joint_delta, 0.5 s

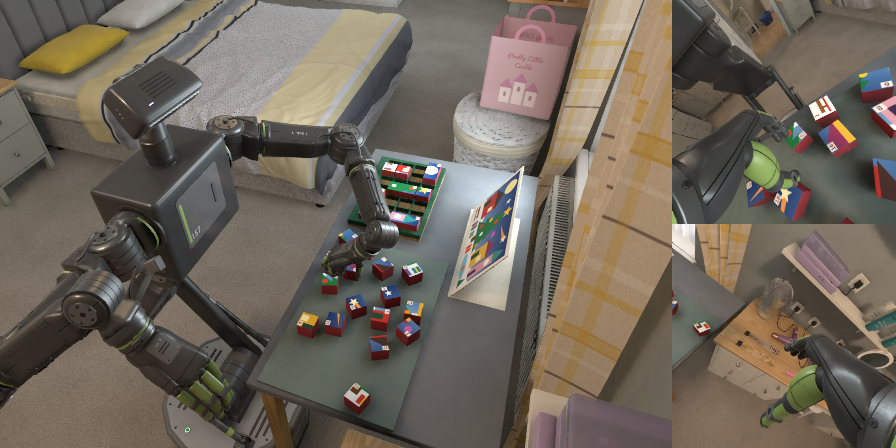R joints 99 94 -59 120 -87 92 -153, 352 -410 1177, 0 -1 -100, 100 0 0, 96, tips 15 -12 123, 21 106 124, 4 106 125, -13 107 122, -28 104 102. L joints 79 31 -100 85 113 -95 -124, 386 155 859, -1 1 -100, 100 5 -1, 55, tips 15 -12 124, 24 -81 126, 6 -82 126, -10 -40 66, -22 -39 59. Torso joints 434. Base. Camera 739 -706 1909, -29 67 -68, 93 36 -4

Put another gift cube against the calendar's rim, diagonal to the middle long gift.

R500500500503500500503500t500500500 L477317512353516522542501t500500500i500500500m500500500r500500500l500500500 B500500500
